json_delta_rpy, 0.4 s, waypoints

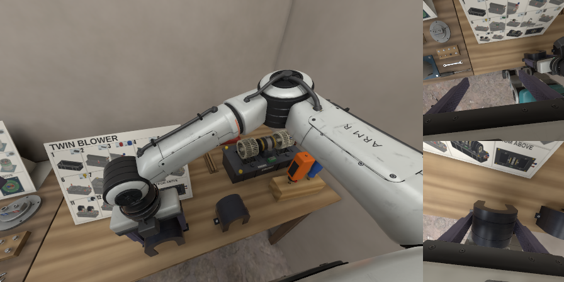R 308 77 106, 0 0 -100, 8 -100 0, 97. L 330 320 387, 0 0 -100, 0 -100 0, 128. Base. Camera 151 -21 562, 72 -19 -67, -25 -97 0

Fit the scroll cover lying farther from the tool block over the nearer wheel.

{"right": {"position": {"x": 59.7, "y": -96.2, "z": 47.8}, "rotation": {"roll": 0.4, "pitch": -0.2, "yaw": -24.9}, "grip": 0.68}, "base": {"forward": -0.1, "left": 0.0, "turn_left": 0.0}}
